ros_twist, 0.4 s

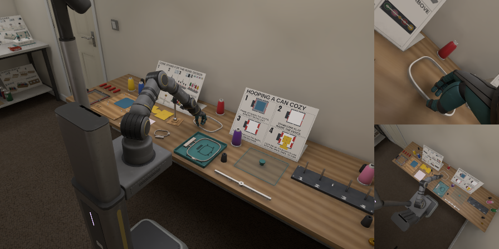R 624 62 814, 0 0 -100, 98 -21 0, 17, tips 12 24 105, 18 54 105, 4 54 105. Base. Camera -511 -708 1706, 66 51 -55, 62 -79 2

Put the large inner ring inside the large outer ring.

twist: {linear: {x: 0.001, y: 0.001, z: -0.036}, angular: {x: 0.00, y: 0.00, z: -0.01}}
gripper: {position: 0.018}
thumb: {thumb_x: 0.000, thumb_y: 0.000, thumb_z: 0.000}
index: {index_x: 0.000, index_y: 0.000, index_z: 0.000}
middle: {middle_x: 0.000, middle_y: 0.000, middle_z: 0.000}
cmd_vel: {linear: {x: 0.000, y: 0.000}, angular: {z: 0.000}}
